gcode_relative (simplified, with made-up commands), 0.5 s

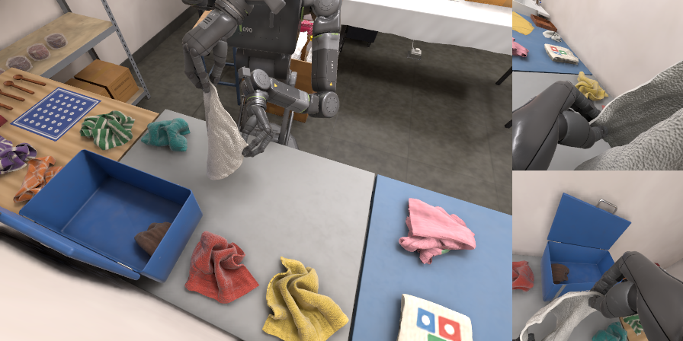R 582 8 1181, 22 -6 -97, 70 -68 20, 0, tips 13 37 125, 17 51 126, 4 51 125, -12 47 122, -28 49 109. L 587 83 982, 84 -36 -41, -42 -91 -6, 0, tips 14 -36 125, 19 -52 126, 4 -51 125, -12 -47 122, -28 -49 109. Base. Camera 978 214 1514, -53 -13 -84, -24 97 0

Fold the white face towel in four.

T1 G91 G1 X-8.2 Y0.7 Z-9.5 A-1.6 B0.3 C8.1 S0.0
T2 G91 G1 X-5.9 Y31.2 Z5.8 A6.9 B8.3 C-13.1 S0.0
